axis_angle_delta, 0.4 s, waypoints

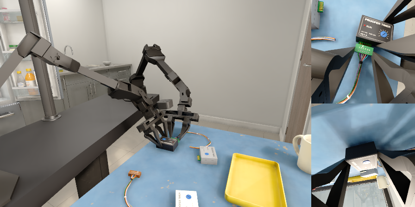R 410 -46 22, 53 -8 -84, 14 99 0, 49. L 446 3 21, -5 -63 -77, -99 11 -3, 34. Camera 593 -617 356, -33 90 -29, 94 34 -3

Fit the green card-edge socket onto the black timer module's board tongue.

right position: 0.6 0.2 0.4; rotation: 0.89 -0.18 -0.42 1.1; gripper: 4.5
left position: 0.7 -0.1 0.5; rotation: -0.14 -0.16 -0.98 3.9; gripper: 3.0
